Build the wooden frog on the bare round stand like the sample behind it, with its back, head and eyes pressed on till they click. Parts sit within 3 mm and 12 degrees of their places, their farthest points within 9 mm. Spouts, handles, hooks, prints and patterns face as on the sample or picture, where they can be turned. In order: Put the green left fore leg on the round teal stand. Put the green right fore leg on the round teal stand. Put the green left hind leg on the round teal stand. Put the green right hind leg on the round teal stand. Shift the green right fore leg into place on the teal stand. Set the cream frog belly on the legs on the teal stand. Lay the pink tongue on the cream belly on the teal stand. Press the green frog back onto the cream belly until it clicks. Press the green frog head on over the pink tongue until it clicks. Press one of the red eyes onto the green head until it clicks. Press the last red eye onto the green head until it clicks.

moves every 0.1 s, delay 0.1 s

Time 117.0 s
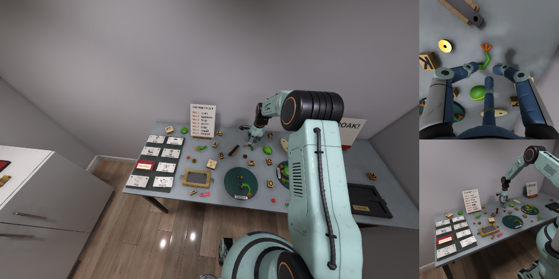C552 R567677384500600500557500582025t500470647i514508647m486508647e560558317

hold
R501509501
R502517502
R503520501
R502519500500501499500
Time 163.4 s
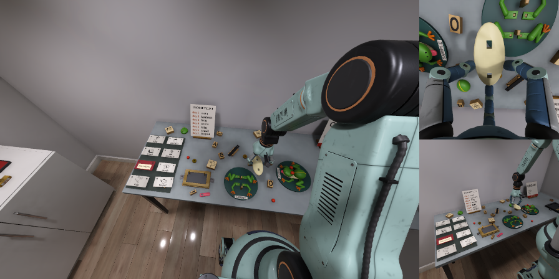C552 R559660338502600499418502558057t500464646i532519646m469518646e555525291

R465518472499502500500
R477524483
R489527492499501501500i493493498
R497521498
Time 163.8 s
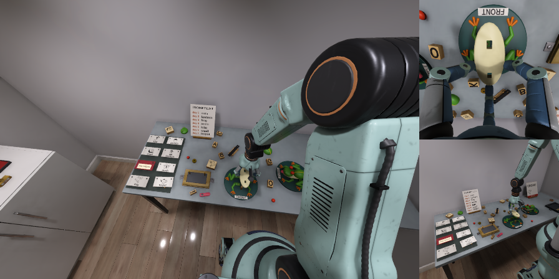C552 R544667326502600498420503560057t500464646i532519646m469518646e546525292

R499514499
R500506500
R500502500
hold
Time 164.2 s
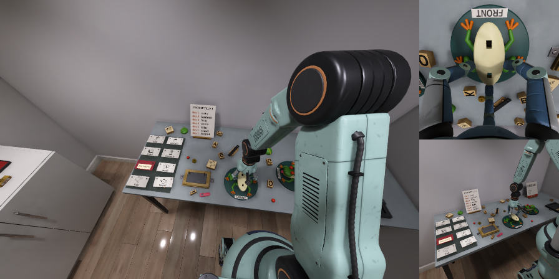C552 R543674326501600498420503560057t500464646i532518646m469518646e545530297

R500500500
hold
R500501500
R501503500501501501500
R501506500
R500508500
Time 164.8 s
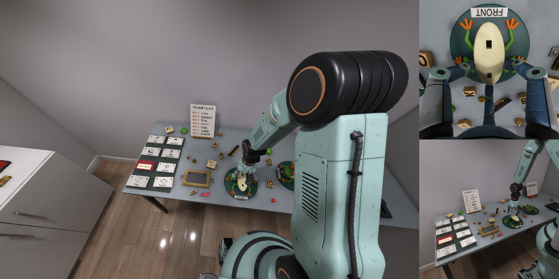C552 R543675326501600498421502561057t500464646i532518646m469518646e546530298

R500510500
R500511500
R500511500
R500511499
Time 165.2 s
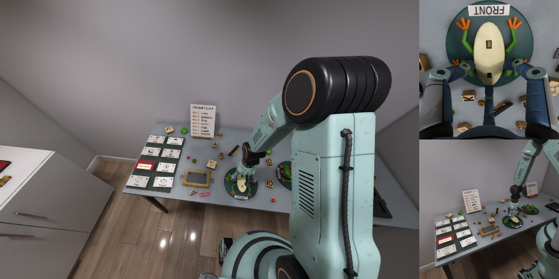C552 R543679326500600499421501561057t500464646i532518646m469518646e545533301

R500509500
R500505500
R500502500
hold
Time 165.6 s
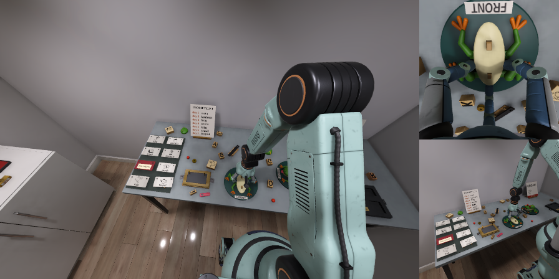C552 R543683326500600498421501561057t500464646i532518646m469518646e545536303

R500500500
hold
Rt500506499i494496499m504497499
Rt500502500i498498500m501499500
R500499500t500499500i501500500m499501500
R500498500t500497500i503501500m497502500
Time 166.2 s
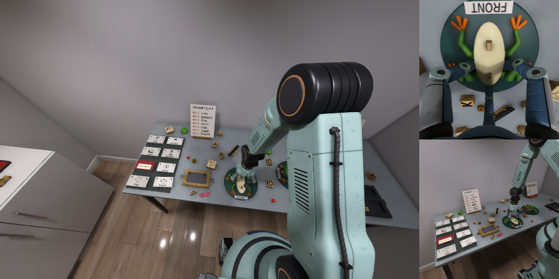C552 R543683326500600498421501561058t500463647i533519647m469518646e545536304

R500497500t500495500i504502500m496502500
R500492500t500493500i506504500m494503500
R500485500i503503500
R500476499t500497500
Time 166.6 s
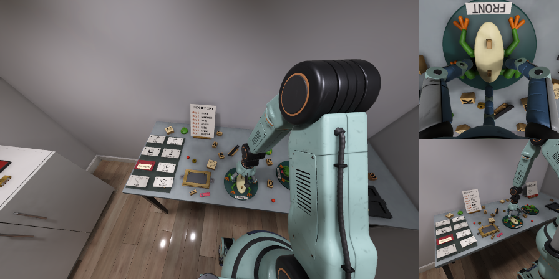C552 R543680326500600498421501561070t500457647i538521647m464521646e545535302

R500472500
R500482500
R500495500
hold
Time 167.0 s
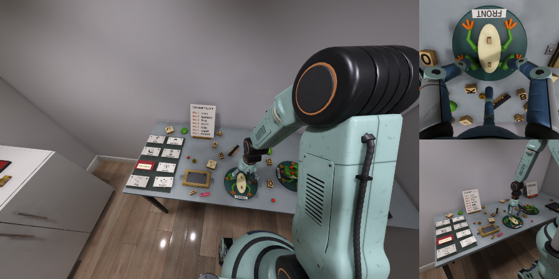C552 R543671326500600499421501561073t500455647i538522647m462522646e546528295

hold
Ri501500500
Rt500495502i505503502m495503502
Rt500486503i515509503m484509503
Rt500474501i524514501m476514501
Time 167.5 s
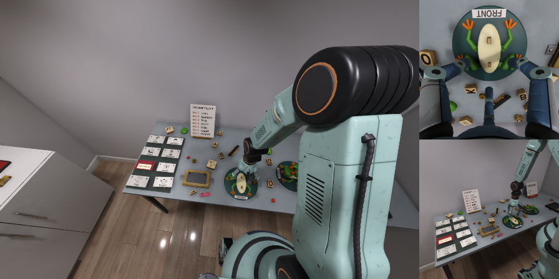C552 R543671326500600498421501561080t500452648i541524648m459524648e546528295

Rt500472499i526515498m475515499
Rt500479497i518510497m482511497
Rt500489498
Rt500495499
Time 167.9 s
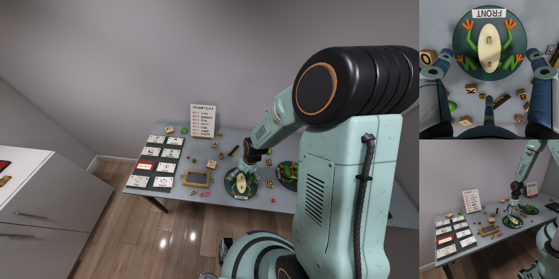C552 R543671326500600498421501561142t500421647i569540647m431540647e546528295

hold
R500498500t500505500i496497500m505497500
R499492500t500513500i490494500m510494500
R496484499i490495500m510494500
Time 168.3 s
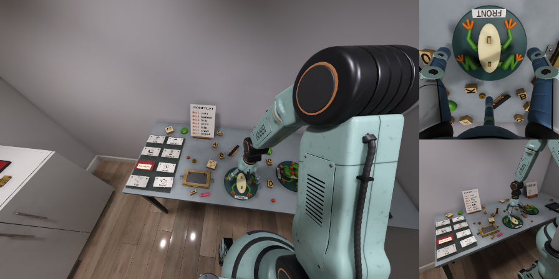C552 R543670326500600498421501561140t500422647i567539647m433539647e546527295

R483477493500502500500t500509499i491495499m509494499
R468475486500504500500t500506499i491495499m509494499
R454483481500506500500t500505500i491495500m510494500
R444492477500508500500t500506500i490494500m511494500
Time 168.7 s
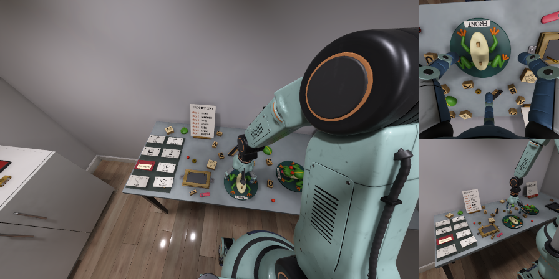C552 R533661322501600499424501564111t500434647i554531647m446531646e543521286

R441498476500508500500t500507500i490494500m511494500
R440501476500508501500t500508500i490494500m511494500
R440506475500508501500t500508500i490494498m511494496
R444512476500508501500t500509500i490494494m510494492
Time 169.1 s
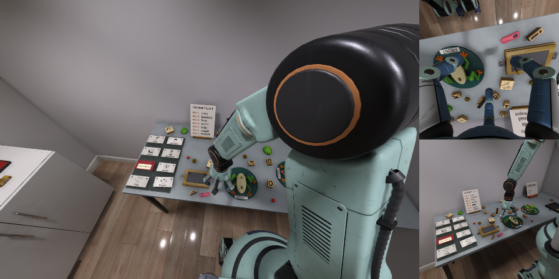C552 R507660311501600500432501573086t500443647i542525647m459524646e530519280

R455524481499507501500t500509500i490494490m512493487
R468536487499506501500t500509499i489494488m510494490
R483538494500504501500t500512493i490494492m509494494
R493533498500503501500t500512490i491495496m504497498
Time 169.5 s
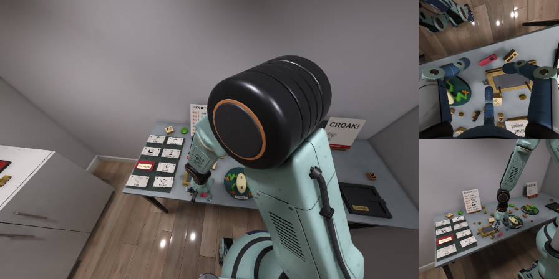C552 R490672304502600499440502580056t500455646i528516635m474515633e514527281

R499523499t500512488i498499499m505497500
R501515499500500501500t500511492i496498499
R500507499t500508496
Rt500506499m501500500
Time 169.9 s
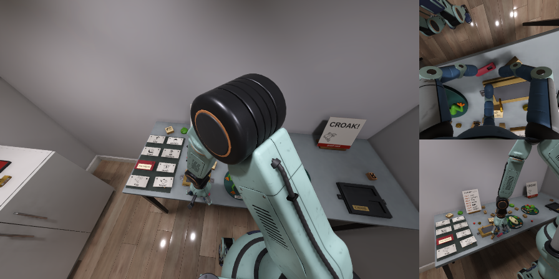C552 R489681304501600499441501581037t500471633i522513633m479512633e508535287

R500500500t500496503i498499499m503499499
Rt500499500i491495495m509495494
R500501501t500503499i500500501m499500500
R501508502
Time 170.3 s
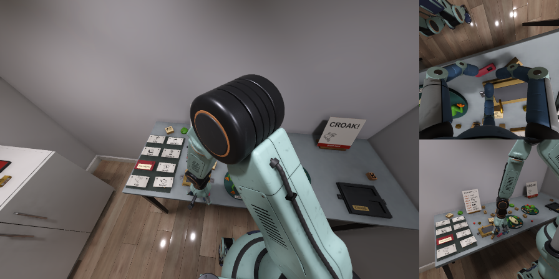C552 R489681304500600499441501581028t500472634i517510630m484509630e507535287

R501516504500499500500
R500520504
R500520502i501500500
R500515500
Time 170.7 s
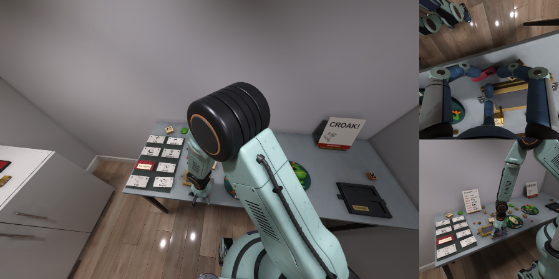C552 R489688305500600499440501580032t500476633i520512633m479511633e505540291

R500510500
R500510499m499502503
Rm498503504
Rm498504505
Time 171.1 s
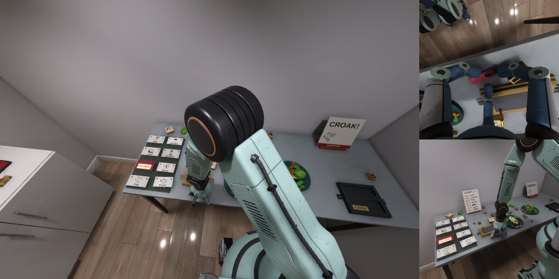C552 R489689306501600501440500580030t500476633i521512633m481509629e504542292

R501509498498499501500m497505506
Rm497506506
Rm497507506
R501509497m496508506
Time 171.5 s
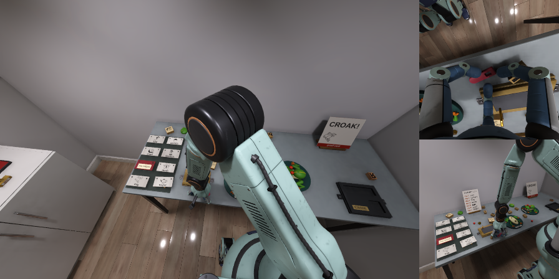C552 R489689306501600502440499580029t500476633i521512633m481508630e504542292

R501505497
R501500497m495509507
R502497497
R503494496m496507504
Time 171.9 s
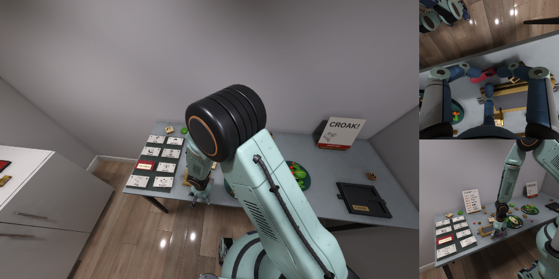C552 R489688305501600501440500580032t500476633i521512633m480513635e504541291

R504494495m497504501
R503496496m500498498
R501498498m502495496
Rm502495496
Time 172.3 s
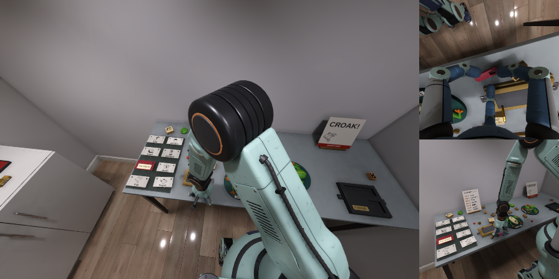C552 R490686304500600500440500580034t500476633i521512633m477516636e506539290

hold
hold
Rm507496502
hold
Rm507496502
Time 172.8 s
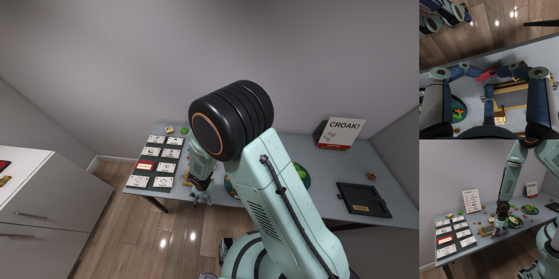C552 R490686304500600499440501580031t500476633i521512633m480511633e506539290

Rm503498503
Rm500500504
Rm498501504
Rm497502504
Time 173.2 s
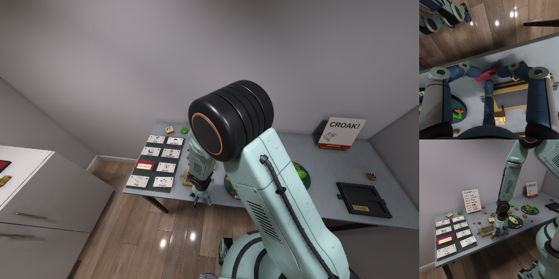C552 R490686304500600499440501580028t500476633i521512633m484509640e506539290

Rm496502504
Rm496502504
Rm496502504
Rm496502504
hold
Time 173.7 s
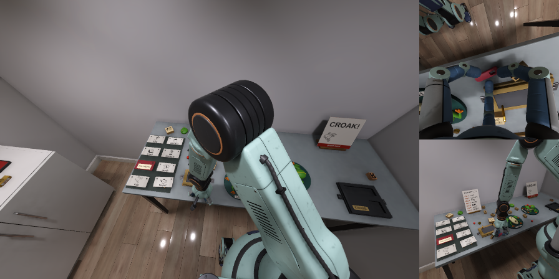C552 R490686304500600499440501580032t500476633i521512633m478512645e506539290

Rm499501501
R500501500
R501503500
R501503499
R500502498
R500501496
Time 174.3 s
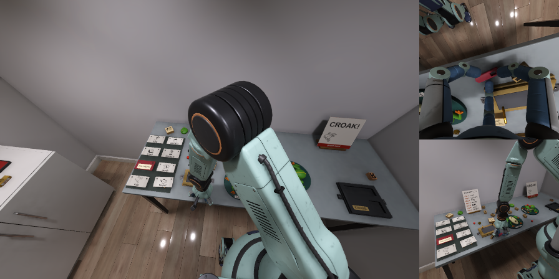C552 R491687304500600499440501580033t500476633i521512633m477513647e506539291

R500501495
R501500494
R501500494
R501500495
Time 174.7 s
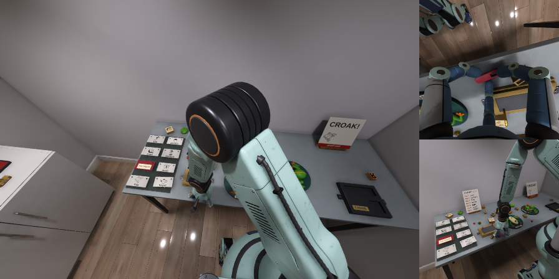C552 R491687301500600499440501580033t500476633i521512633m477513647e505539290

R500500497
R500500498
hold
hold
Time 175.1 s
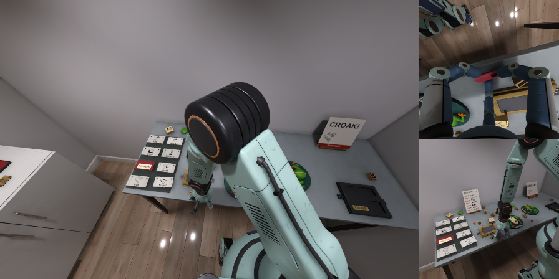C552 R491687300500600500440500580033t500476633i521512633m477513647e505539289

hold
R498498502500503500500t500502500i499499500m495503486
R496497503500506500500
R496497503500507500500m496502490
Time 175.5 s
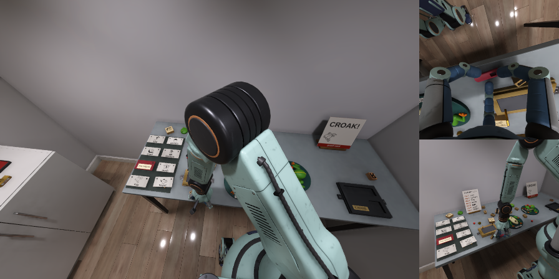C552 R490687300500600500442500582033t500477633i520511633m477513639e505539289

R496497504500507500500i499500500m505497497
R496498503500506500500t500501499i497499498m508495497
R497499502500504500500t500500501i499500500m504498499
R499500501500502500500t500502499i496498498m503498498
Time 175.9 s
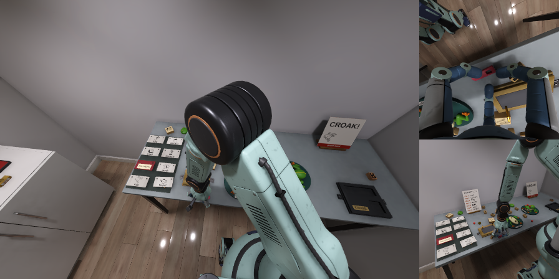C552 R489686302500600500450500587028t500478632i518511632m480511632e505538289

Rt500499500i501501501m501500501
Rt500499500
Ri502501501m500500501
R500501500
R499505500
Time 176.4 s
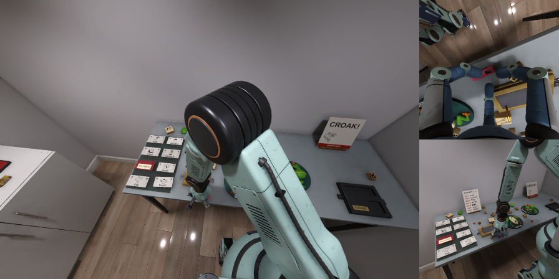C552 R489686302500600500451500587028t500478633i519511633m481511633e505538289

R499509500
R499511500
R500511500
R500508500
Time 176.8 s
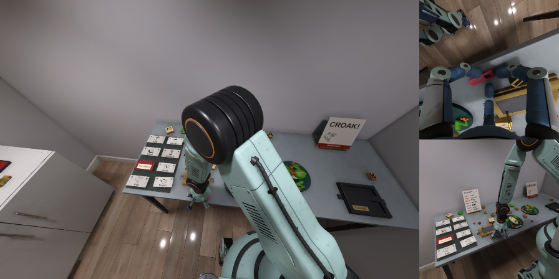C552 R488690302500600499451501587028t500478633i519511633m481511633e503541290

R500505500
hold
hold
Rt500505500i496498500m504498500
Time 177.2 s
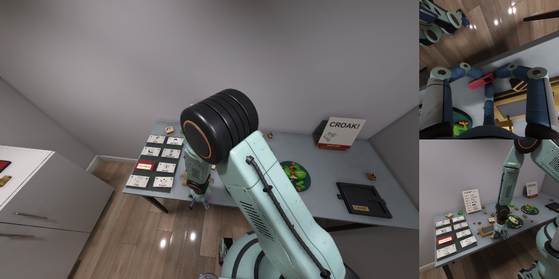C552 R488691302500600500451500587028t500478632i519511632m481511632e502543292

R501500501500501500500
Rt500505500i496498500m504498500
Rt500504500i496497500m504497500
Rt500499500i496497500m500499500
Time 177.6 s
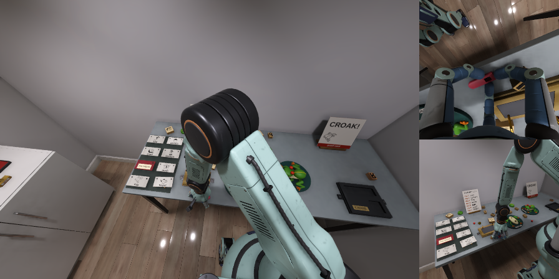C552 R489691302500600500452500588019t500483633i515509633m485509633e502543292

Rt500500499i499499499m501499499
R500501500t500502498i497499497m504498497
Ri498499498
Rt500503499m504497498
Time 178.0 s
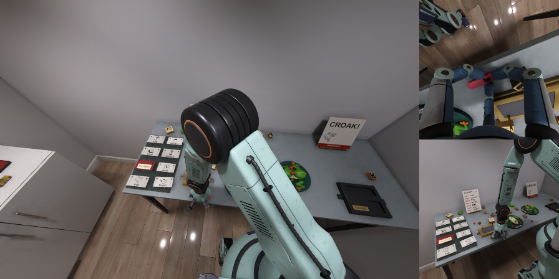C552 R489691302500600500452500588018t500482632i513508632m485509632e502543292

hold
R500499500
R500492500
R500483500
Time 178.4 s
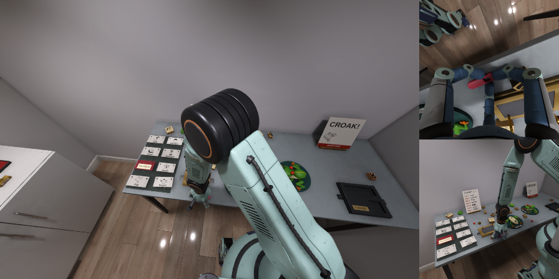C552 R489691302500600500452501588017t500483633i513507632m486509632e502543292

R501470500500505500500
R504459501500511500500
R512456503500521500500
R520459505499530500500
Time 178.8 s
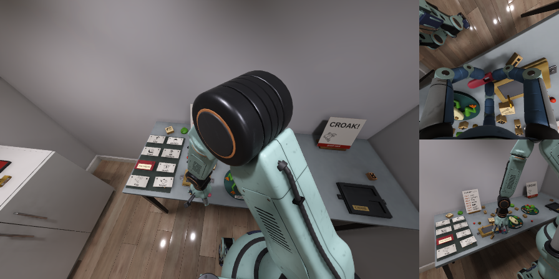C552 R490676303500600500463500593017t500483633i513507632m486509632e509533286

R529469507499534499500t500503498m502495498
R537479508499535499500
R543489510500534500500
R546496511500534500500
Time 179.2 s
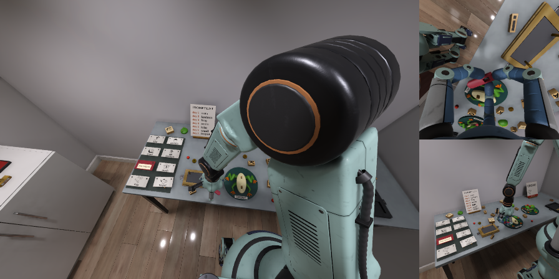C552 R504664306499600499514501599017t500482633i513507632m485509633e523522280

R547500510500535499500
R546501510500534499500i500499500
R545503510500534499500
R544505510500534499500
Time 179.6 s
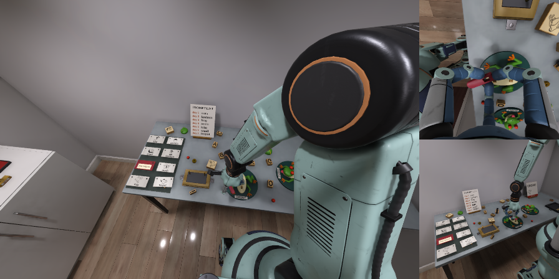C552 R524664310499600499562501579017t500482633i513507632m485509633e535520282

R539512509500530499500
R531518507500525500500
R519524504500518500500
R510526502500510499500
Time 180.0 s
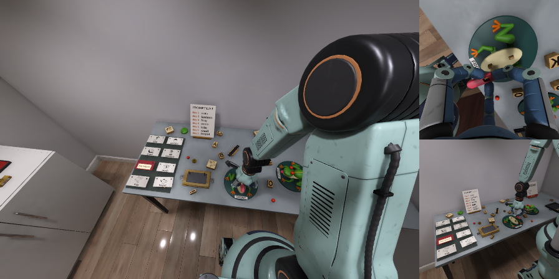C552 R540670313498600499589502546017t500482633i513507632m485509633e544523289

R503521501501504499500
R501513501
R500506500500500500500
R500502500
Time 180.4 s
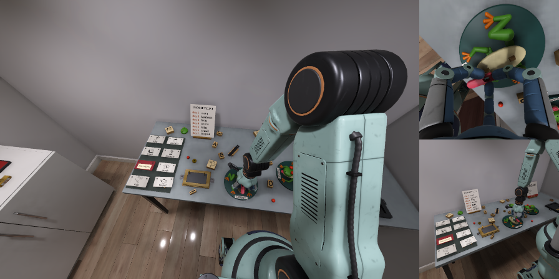C552 R541678313499600500592501540017t500482633i513507632m485509633e544530297

hold
hold
R500502500500499500500
R501505500500498501500i500500501m503496497
R501507500
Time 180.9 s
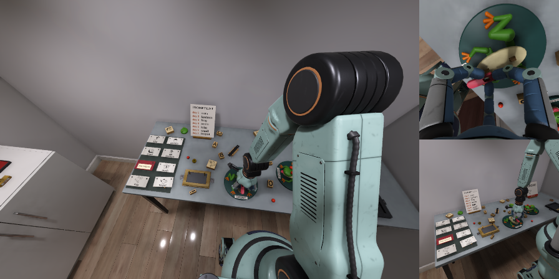C552 R541679314499600499591501541017t500482633i513507632m485509633e544530298

R500508500
R499508500
R500507499i498499498m503496498
R500506499t500502499i499500499m502497499
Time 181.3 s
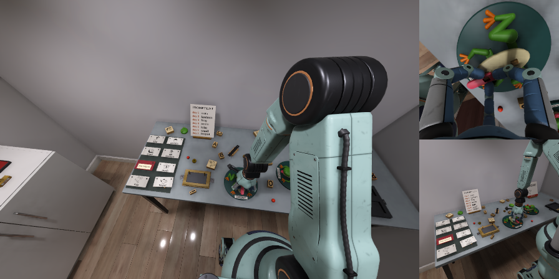C552 R541682314498600499591502542018t500482633i514507633m485509632e544533301

R500505500i499500499
Rt500503498
hold
hold
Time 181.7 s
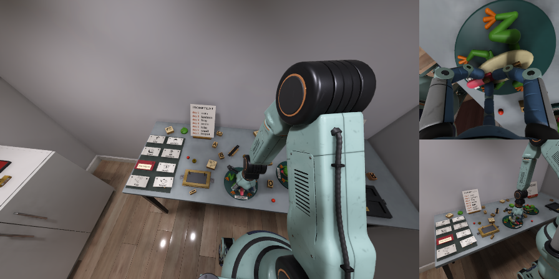C552 R541684313498600499591502542017t500482633i513507632m485509633e544535302

Rt500502499m502498499
R500499500t500501500m500499500
Rt500498500i502501500m498501500
R500497500t500496500i504502500m496502500
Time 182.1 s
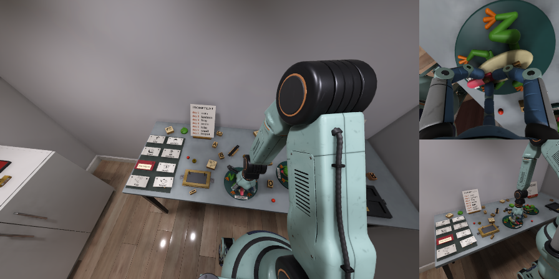C552 R541684313498600499591502542018t500482633i513508632m485509633e544535302

R500491500t500492501i508505500m493504500
R500484500t500494500m495503500
R500477500t500497500
R500473500
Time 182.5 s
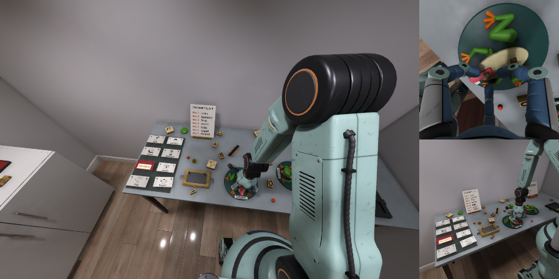C552 R541679313498600499591502542033t500475633i520512632m479512633e545531299

R500481500
R500494500
hold
hold
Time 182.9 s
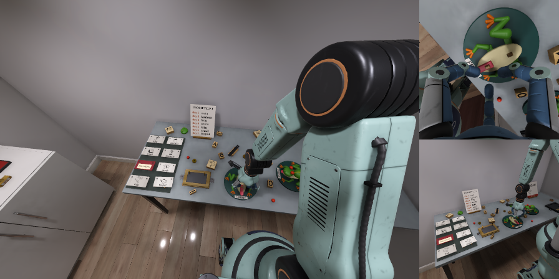C552 R541672314498600500591502542034t500475633i521513632m478512633e545525292

Ri501500501
Rt500494505i506503506m494504505
Rt500478513i521512514m479512514
Rt500462515i533519515m467519515
Rt500455508i538522508m462522508
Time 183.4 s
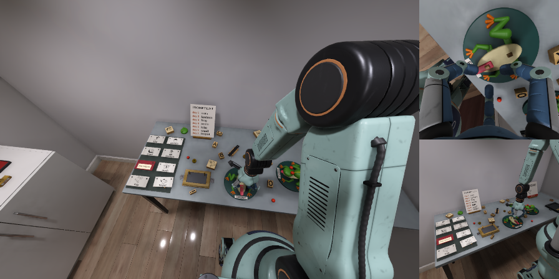C552 R541672314498600499591502542051t500466640i529517640m471517640e545525292

Rt500469501i526515501
Rt500482497i517510497m483510497
hold
hold
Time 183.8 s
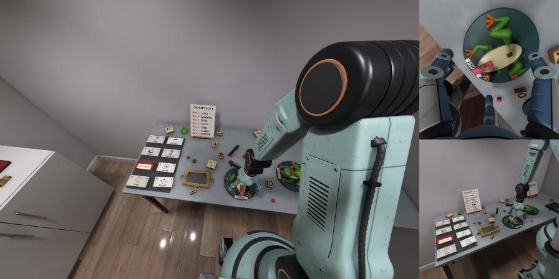C552 R541672314498600499591502542139t500422648i567539648m433539648e545525292

R500491501t500501500i499499500m501499500
R503481503500499500500t500516500i490494500m511494500
R512474514500497500500t500514500i490494500
R523473528500496500500t500510499i491495499m509495499
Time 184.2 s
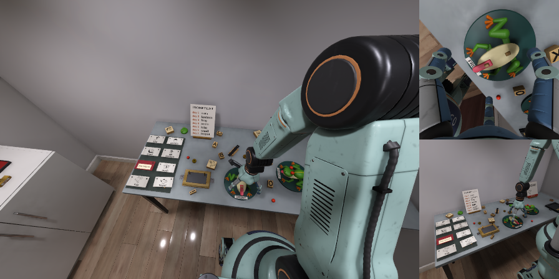C552 R542668314498600500591502542137t500424647i567538647m434538647e546522288

R533481541500494500500t500505499i491495499m509494499
R539492548500492499500t500504500i490495500m510494500
R542499551500492499500t500504500i490494500m511494500
R543500552500492499500t500506500i489494500m511494500
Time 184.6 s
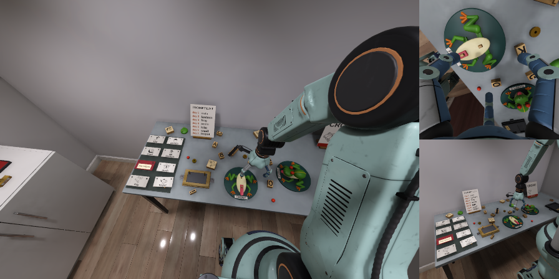C552 R555660330498600499586502551109t500436646i554531646m447530646e554522288

R542500552500492499500t500508500i490494500m511494500
R542501552501492499500t500508500i490494500m510494500
R542502552501492499500t500508500i496497500m504497500
R542505552501492499500t500508500i496497500m504498500
